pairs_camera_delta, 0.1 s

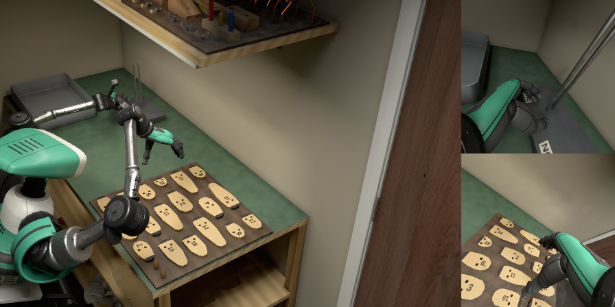R -229 12 1764, -3 83 56, 86 -26 44, 96, tips 15 -12 123, 21 106 124, 4 106 125, -13 107 122, -28 104 102. L -461 -226 2431, 67 26 69, 52 49 -70, 42, tips 15 -18 124, 24 -76 125, 6 -75 125, -10 -41 67, -22 -39 60. Base. Camera 1248, 3 -83 -56

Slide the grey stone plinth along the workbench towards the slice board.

R: position x=+0 y=+0 z=+0 | L: position x=+10 y=-5 z=+9 grip=-8 thumb thumb_x=+0 thumb_y=-5 thumb_z=+0 index index_x=+0 index_y=+5 index_z=+0 middle middle_x=+0 middle_y=+5 middle_z=+0 ring ring_x=+0 ring_y=+0 ring_z=+0 little little_x=+0 little_y=+0 little_z=+0 | base forward=+0 left=+0 turn_left=+0.0
